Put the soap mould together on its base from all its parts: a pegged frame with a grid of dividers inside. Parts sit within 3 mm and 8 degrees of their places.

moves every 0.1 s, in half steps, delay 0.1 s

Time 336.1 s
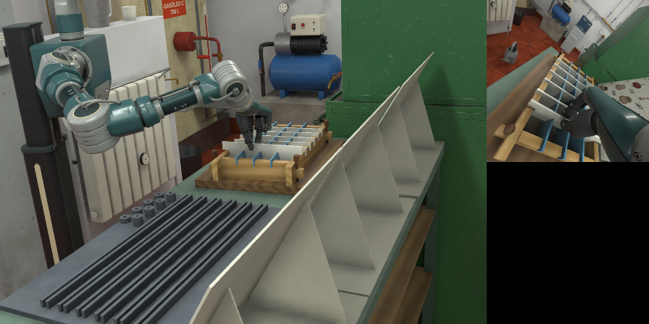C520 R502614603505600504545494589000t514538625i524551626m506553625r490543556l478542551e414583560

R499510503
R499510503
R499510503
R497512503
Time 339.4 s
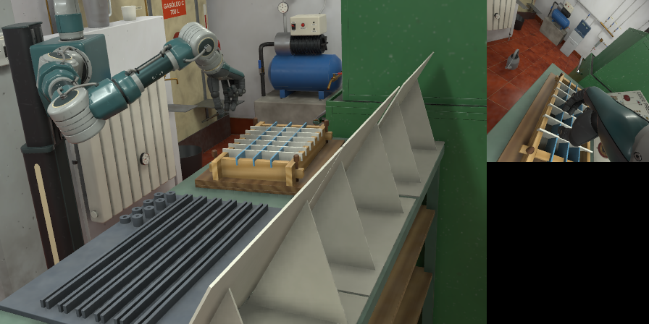C520 R486592611506600504546494589030t515525624i524569626m506569625r490540566l479539560e407575555

R497498503
hold
hold
hold
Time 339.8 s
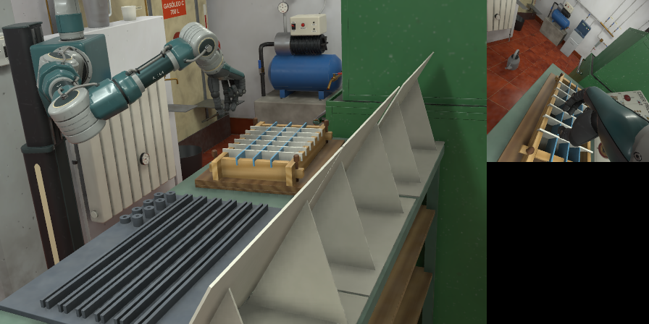C520 R486592611505600504545494589030t515525624i524569626m506569625r490540566l479539560e407575555

hold
hold
hold
hold
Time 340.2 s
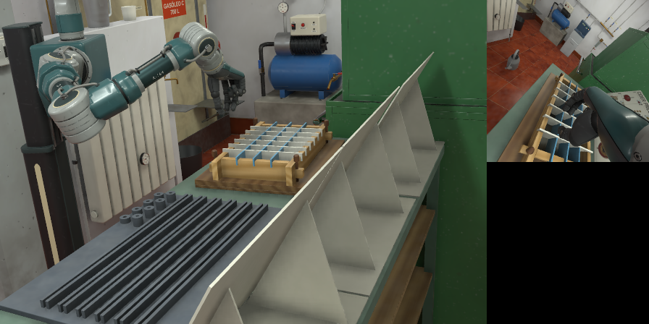C520 R486592611505600504545494589030t515525624i524569626m506569625r490540566l479539560e407575555

hold
hold
hold
hold
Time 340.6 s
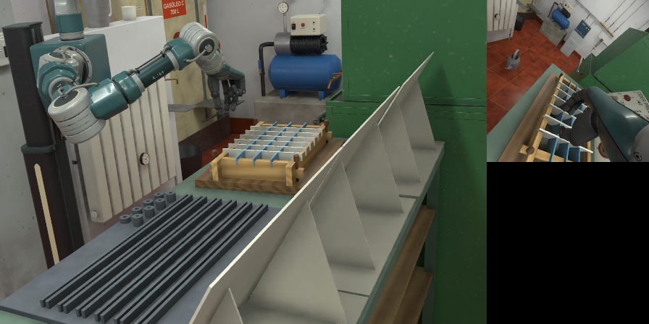C520 R486592611505600504545494589030t515525624i524569626m506569625r490540566l479539560e407575555

done
